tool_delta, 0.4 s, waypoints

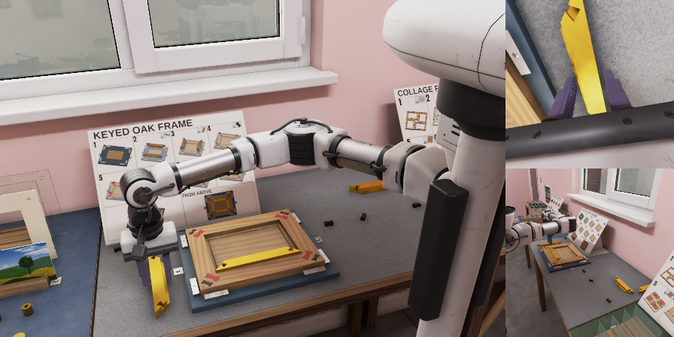R -239 587 683, 0 100 1, -95 0 -30, 39. Base. Camera 613, -2 44 90, 100 5 0

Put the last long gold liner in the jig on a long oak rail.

R500500500499501500461 B499500500
